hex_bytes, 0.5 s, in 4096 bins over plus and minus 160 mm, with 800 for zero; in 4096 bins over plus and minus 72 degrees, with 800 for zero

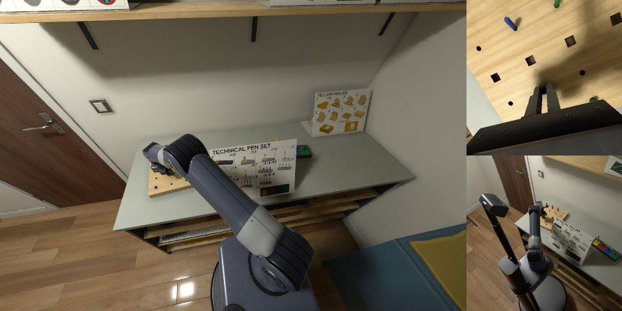R -352 729 492, -2 99 16, 99 0 15, 12. Base. Head -9 49. Camera 1598, 0 76 65, 100 0 0

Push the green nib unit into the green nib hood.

84180065E800800800FF3800800800800800
